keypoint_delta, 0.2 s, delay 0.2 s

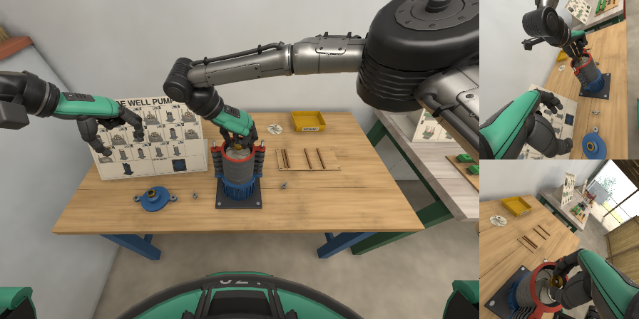R -6 366 351, -1 100 0, 99 1 11, 19, tips 15 31 124, 24 65 126, 6 66 125, -9 40 61, -21 40 55. L -271 302 291, 0 100 -1, -70 -1 -71, 56, tips 15 -11 124, 24 -82 125, 6 -82 126, -10 -40 66, -21 -39 59. Base. Head 0 49. Camera 621, 0 78 62, 100 0 0

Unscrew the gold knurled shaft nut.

R500499499520501491480501510t502519494i498488497m500491496r500500496l500500497 L500500500496500496503500503t500500500i500500500m500500500r500500500l499500499 B500500500
